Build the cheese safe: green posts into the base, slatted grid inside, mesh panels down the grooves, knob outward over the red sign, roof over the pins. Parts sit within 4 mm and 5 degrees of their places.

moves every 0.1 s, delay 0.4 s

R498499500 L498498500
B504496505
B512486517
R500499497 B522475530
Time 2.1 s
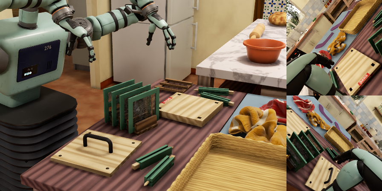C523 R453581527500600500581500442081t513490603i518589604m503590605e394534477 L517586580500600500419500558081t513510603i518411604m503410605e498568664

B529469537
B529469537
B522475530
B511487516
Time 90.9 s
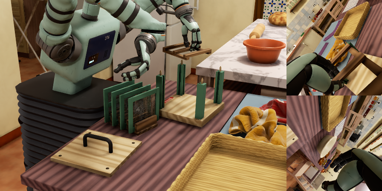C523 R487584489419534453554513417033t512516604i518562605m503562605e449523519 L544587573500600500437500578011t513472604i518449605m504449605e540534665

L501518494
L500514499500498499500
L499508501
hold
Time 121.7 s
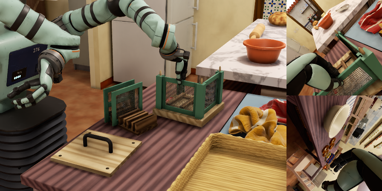C523 R429584442419534452554513417033t512516604i518562605m503562605e391523472 L533608543504600503451504413002t513469605i518456606m504454605e481549583

L499498501t500502500i500497500m500497500
L499495502t500505500i500492500m500494500
L497489501500502500500i500492500
L494484501500505500500
L490485501500509500500t500501500
L488487500500513501500
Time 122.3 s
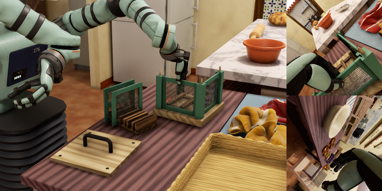C523 R429584442419534452554513417033t512516604i518562605m503562605e391523472 L533608542504600503451504413007t513472605i518454606m504452605e481549583

L485492499500516501500
L484495499500518501500
L484496499500518501500
L483496499500518501500
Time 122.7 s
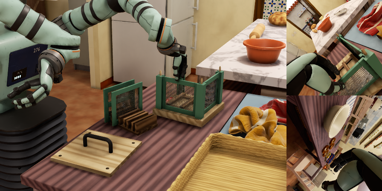C523 R429584442419534452554513417033t512516604i518562605m503562605e391523472 L531603542504600502444504417017t513476605i518446606m504447605e480545586

L483497499500518501500
L484496499500518501500
L484496499500518501500
L483496499500518501500
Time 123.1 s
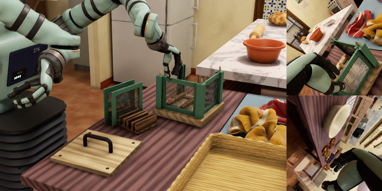C523 R429584442419534452554513417033t512516604i518562605m503562605e391523472 L525600541504600502424504435017t513476605i518446606m504447605e480539594

L483496499500518501500
L484496499500518501500
L484497499500518501500
L483497499500518501500
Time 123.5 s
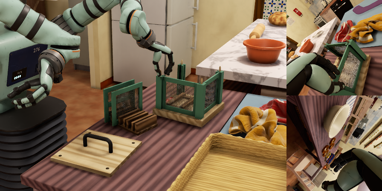C523 R429584442419534452554513417033t512516604i518562605m503562605e391523472 L518599540503600501409503459017t513476605i518446606m504447605e481537602

L483497499500519501500
L484496499500518501500
L484496499500518501500
L483497499500518501500
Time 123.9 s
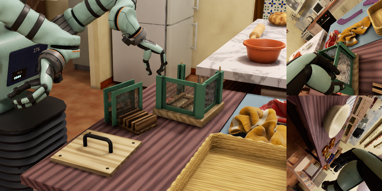C523 R429584442419534452554513417033t512516604i518562605m503562605e391523472 L510598539503600500401503486017t513476605i518446606m504447605e483537609

L483497499500518501500
L483496498500518501500
L484496498500518501500
L484497499500518501500
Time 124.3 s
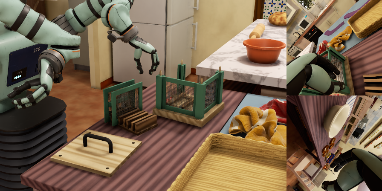C523 R429584442419534452554513417033t512516604i518562605m503562605e391523472 L503597539502600500401502515017t513476605i518446606m504447605e484539616

L484497499500518501500
L485498499500517501500
L487504499500514500500
L489511499500511500500
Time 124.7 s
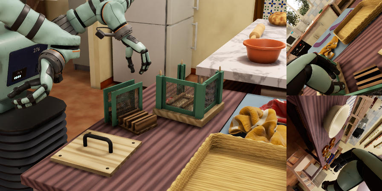C523 R429584442419534452554513417033t512516604i518562605m503562605e391523472 L496596537501600500409501542017t513476605i518446606m504447605e486541621

L493514500500507501500
L496513500500504501500
L498508500
hold
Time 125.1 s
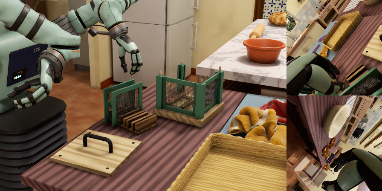C523 R429583442419534452554513417033t512516604i518562605m503562605e391523472 L490597537500600500423500564017t513476605i518446606m504447605e487544625

hold
L499498501
hold
hold
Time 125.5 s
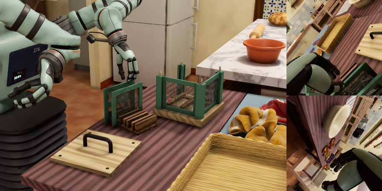C523 R429584442419534452554513417033t512516604i518562605m503562605e391523472 L488603536500600500428500569017t513476605i518446606m504447605e489548625

hold
L500498500
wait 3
L499505500
L499511500
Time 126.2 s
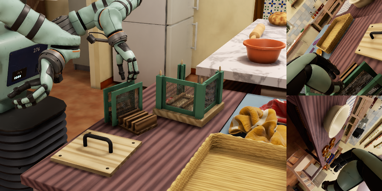C523 R429584442419534452554513417033t512516604i518562605m503562605e391523472 L488603536500600500428499569017t513476605i518446606m504447605e489548625

L499514500
L499514500t500495500i500504500m500502501
L499511501t500493500i500506500m500504501
L499508501i500506500m500505500
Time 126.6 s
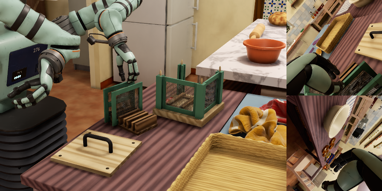C523 R429584442419534452554513417033t512516604i518562605m503562605e391523472 L488605536499600500428499569017t513476605i518446606m504447605e489548625

Lt500494499i500507499m500506499
L499500501t500494499i500507499m500506499
Lt500494500i500506500m500505500
Lt500498499i500501499m499500500
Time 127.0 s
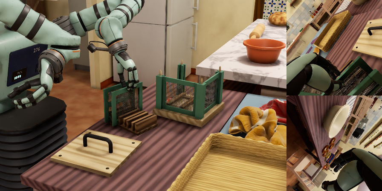C523 R429584442419534452554513417033t512516604i518562605m503562605e391523472 L488611536500600500428499569010t513471605i518450606m504449606e491551623

Lt500493497i499503498m500500499
Lt501489495i499506497m500502498
Lt501488495i499507497
Lt501489496i499508497m500504498
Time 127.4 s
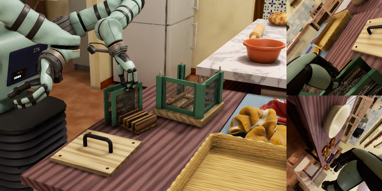C523 R429584442419534452554513417033t512516604i518562605m503562605e391523472 L488611536500600500428500569003t513469606i518454606m504454606e491552623

L499497500
L499491500t501490497
L499484501
L499479501
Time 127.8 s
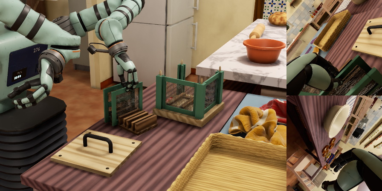C523 R429584442419534452554513417033t512516604i518562605m503562605e391523472 L488612536500600500428499569002t513467604i518454605m504453605e491552623

L499476501
L499471500
L499464500
L499456501
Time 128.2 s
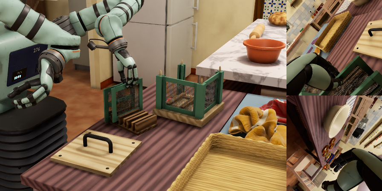C523 R429584442419534452554513417033t512516604i518562605m503562605e391523472 L488607536500600500428500569002t513468604i517454605m503453605e490551624

L499451501
L499448501500499500500
L500448501500498500500
L506452504500494499500
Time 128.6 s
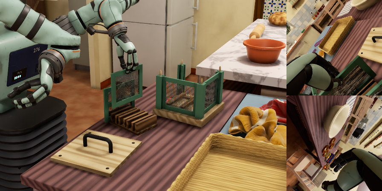C523 R429584442419534452554513417033t512516604i518562605m503562605e391523472 L488591536500600500428500569002t513468604i517454605m503453605e487543626

L514458509500489499500
L519474512500485500500
L522490514500483500500
L523498515500482500500
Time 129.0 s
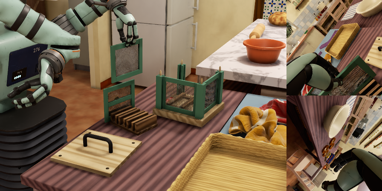C523 R429584442419534452554513417033t512516604i518562605m503562605e391523472 L490569537500600500425500566002t513468604i517454605m503453605e481535626

L523500515500482499500
L523500514501482499500
L523500514501482500500
L522501514500482500500
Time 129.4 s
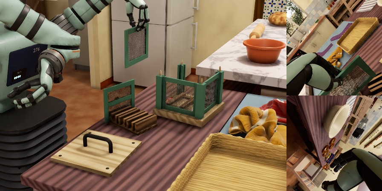C523 R429584442419534452554513417033t512516604i518562605m503562605e391523472 L498562542499600500412499548002t513468604i517454605m503453605e479532627

L522501515500482499500
L523500515500482499500
L523500514500482500500
L522500514500482500500
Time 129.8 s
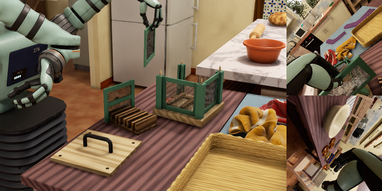C523 R429584442419534452554513417033t512516604i518562605m503562605e391523472 L510563549499600500402499518002t513468604i517454605m503453605e478531627

L522501515500481499500
L522501515500482499500
L523500514500482499500
L523500514501482500500
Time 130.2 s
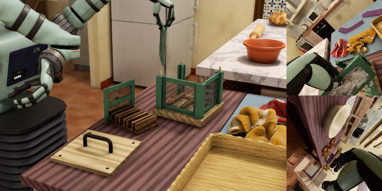C523 R429584442419534452554513417033t512516604i518562605m503562605e391523472 L520564554498600500400498494002t513468604i517454605m503453605e478530626

L523500515501482500500
L522501515500482499500
L522501514500482499500
L522500514500482499500
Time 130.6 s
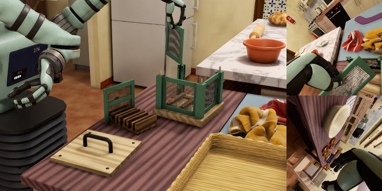C523 R429583443419534452554513417033t512516604i518562605m503562605e391523472 L532565561498600500407498463002t513468604i517454605m503453605e478530621

L522500515500482499500
L522500514500483500500
L521501513500484500500
L517502511500486499500
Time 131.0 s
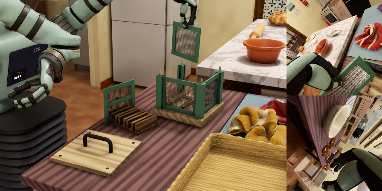C523 R429584443419534452554513417033t512516604i518562605m503562605e391523472 L541566567499600499419499441002t513468604i517454605m503453605e479531616

L513503509500488499500t500490496m500503499
L509507507501492499500
L504510505501495499500
L501506503
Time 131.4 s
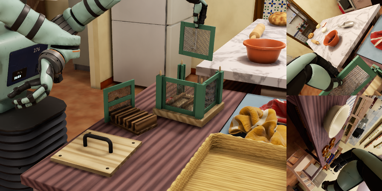C523 R429584442419534452554513417033t512516604i518562605m503562605e391523472 L551567572498600499437498422002t513468604i517454605m503453605e481536606

hold
hold
hold
hold
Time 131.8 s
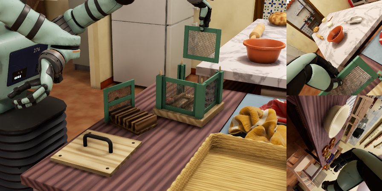C523 R429584442419534452554513417033t512516604i518562605m503562605e391523472 L555570575499600499446499416002t512468604i517454605m503453605e483541600

hold
L496499502
hold
hold
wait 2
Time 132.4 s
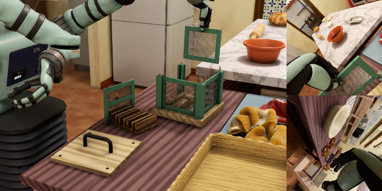C523 R429584442419534452554513417033t512516604i518562605m503562605e391523472 L556570575500600499446499416002t512468604i517454605m503453605e483541600

L498502500501499500500
L498504499503499499500
L498505498504499498500
L498505498503499498500
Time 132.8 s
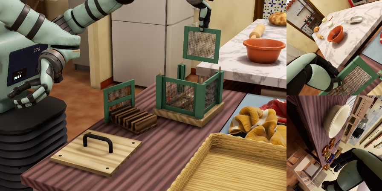C523 R429584442419534452554513417033t512516604i518562605m503562605e391523472 L555570575500600499446499416002t512468604i517454605m503453605e483541601

L497507500502499499500e504508498
L497509501
L498508502
L499505501
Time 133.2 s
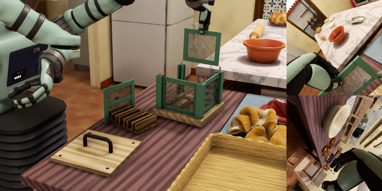C523 R429584442419534452554513417033t512516604i518562605m503562605e391523472 L555573574501600504448504415002t512468604i517454605m503453605e483541600

L498504501
L498503501
L498501501
hold
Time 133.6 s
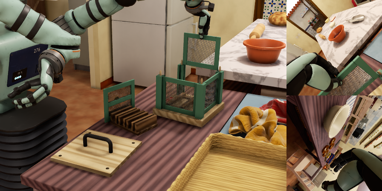C523 R429583443419534452554513417033t512516604i518562605m503562605e390523472 L555577574502600505448505415002t512468604i517454605m503453605e485543601

hold
L498507501
L498516500
L499522501
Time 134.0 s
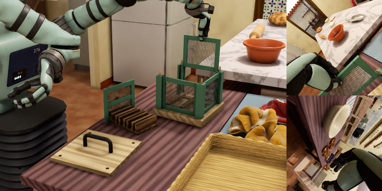C523 R429584442419534452554513417033t512516604i518562605m503562605e390523472 L555578574502600505448505415002t512468604i517454605m503453605e485543602

L499526501
L498527501
L498527501
L498526501
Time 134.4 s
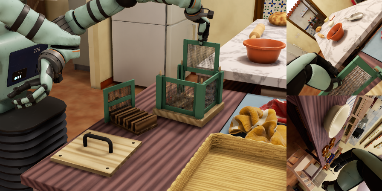C523 R429584442419534452554513417033t512516604i518562605m503562605e391523472 L555585574502600505448505415002t512468604i517454605m503453605e486545604

L498526500500501501500t501491497m500504498
L499521500
L499517500500500500500
L498512501
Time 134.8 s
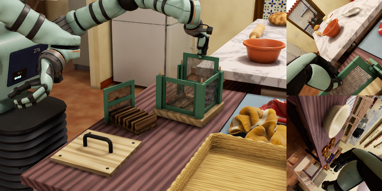C523 R429584442419534452554513417033t512516604i518562605m503562605e390523472 L555596574502600505448505415002t512468604i517454605m503453605e488547605

L498509501
hold
L498500500
hold
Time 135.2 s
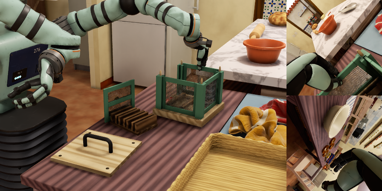C523 R429584442419534452554513417033t512516604i518562605m503562605e390523472 L555606574501600505448505415002t512468604i517454605m503453605e490551606

hold
L499500501t501493498i500506498m501503499
L499499501t500498499i500502499m500501499
Lt500501500i500499500m500499500
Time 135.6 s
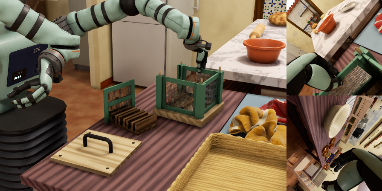C523 R429584442419534452554513417033t512516604i518562605m503562605e391523472 L555608574501600505448505415002t512468604i517454605m503453605e490552606

Lt500501500i500498500
Lt500502500i500498500m500498500
L498496501t500502500i500497500m500497500
L496489500500502500500t500506500i500494500m500494500
L492483498500504500500
L486482496500508500500t501504500
L480483493499513500500i500498500
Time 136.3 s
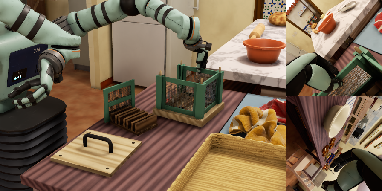C523 R429584442419534452554513417033t512516604i518562605m503562605e391523472 L555608574501600505448505415005t512470604i518452605m503452605e490552606

L476487491499516501500
L474490490500517501500
L473492490500518501500
L473492490500518501500
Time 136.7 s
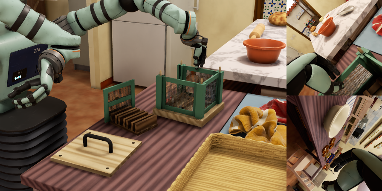C523 R429584442419534452554513417033t512516604i518562605m503562605e390523472 L551602572502600505440505421016t512475604i518447605m503446605e488546611

L473491490500518501500
L473491490499518501500
L474492490499517502500
L474492489500517502500
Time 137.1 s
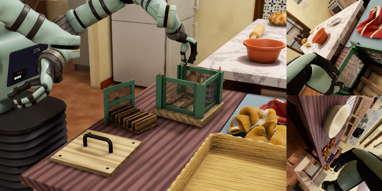C523 R429584442419534452554513417033t512516604i518562605m503562605e391523472 L541598568502600504423504437017t513475604i518446605m503446605e486542617

L473492490500518501500
L473492490500518501500
L473492490500518501500
L473492490499518501500
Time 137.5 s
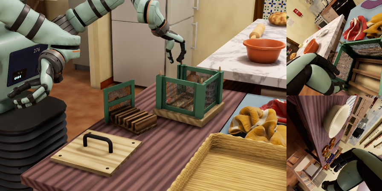C523 R429583443419534452554513417033t512516604i518562605m503562605e391523472 L529595563502600503408503461017t513475604i518446605m503446605e484539624

L474491490499518501500
L474492489500518501500
L473492489500518501500
L473492490499518502500
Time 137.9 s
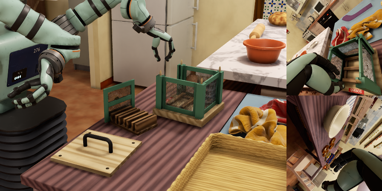C523 R429584442419534452554513417033t512516604i518562605m503562605e391523472 L517592558502600503401502488017t513475604i518446605m503446605e483538629

L473492490499518502500
L474491490500517501500
L474491490500518501500
L473492489499518501500
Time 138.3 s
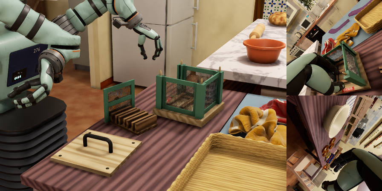C523 R429584442419534452554513417033t512516604i518562605m503562605e391523472 L506589553502600502401502516017t513475604i518446605m503446605e482538632

L473494489499518501500
L474498490500517501500
L478511492500515501500
L482525494500512501500
